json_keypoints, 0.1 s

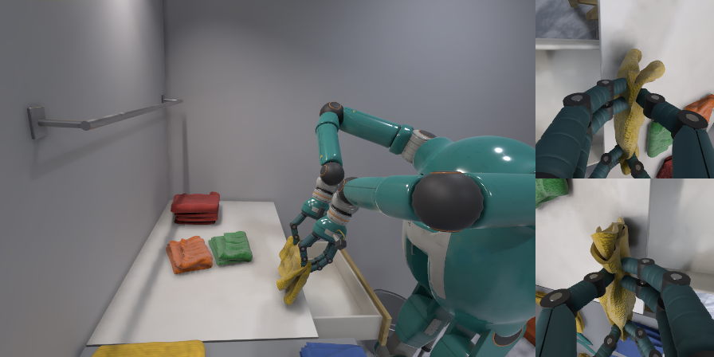R 448 -109 903, 34 13 -93, -94 1 -35, 4, tips 0 -19 145, 12 3 146, -12 2 147. L 449 10 905, 35 -6 -94, 94 1 35, 4, tips 0 19 146, 12 -3 148, -12 -2 146. Base. Camera 676 698 1356, -13 -95 -29, -99 11 6
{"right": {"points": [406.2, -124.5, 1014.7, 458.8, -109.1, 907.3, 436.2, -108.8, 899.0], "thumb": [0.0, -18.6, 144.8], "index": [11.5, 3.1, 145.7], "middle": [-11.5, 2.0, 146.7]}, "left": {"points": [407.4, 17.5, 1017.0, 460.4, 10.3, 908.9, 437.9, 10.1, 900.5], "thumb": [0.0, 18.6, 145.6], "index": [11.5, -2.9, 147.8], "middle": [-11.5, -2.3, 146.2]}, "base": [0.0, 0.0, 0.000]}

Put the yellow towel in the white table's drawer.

{"right": {"points": [387.9, -134.7, 1013.5, 436.7, -119.3, 904.4, 417.3, -119.1, 897.7], "thumb": [0.0, 2.3, 135.6], "index": [11.5, -11.4, 138.3], "middle": [-11.5, -14.6, 137.2]}, "left": {"points": [389.1, 7.4, 1015.6, 438.6, 1.0, 906.0, 419.4, 0.9, 899.2], "thumb": [0.0, -4.7, 134.8], "index": [11.5, 16.2, 137.4], "middle": [-11.5, 12.4, 138.3]}, "base": [-0.1, 0.0, 0.000]}
